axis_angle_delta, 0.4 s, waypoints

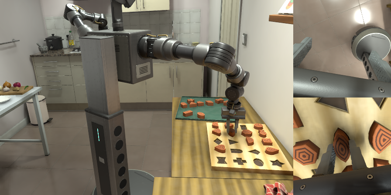R 198 -632 825, 0 0 -100, -51 86 0, 27. L 371 516 1097, 0 0 -100, 0 -100 0, 110. Base. Camera -939 -1059 1433, 71 62 -34, 65 -76 -5

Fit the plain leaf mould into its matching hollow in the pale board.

right position: 0.0 0.1 -0.5; rotation: -0.48 -0.87 0.09 0.1; gripper: 1.7
left position: 0.0 0.1 0.0
base: 0.0 0.0 0.0
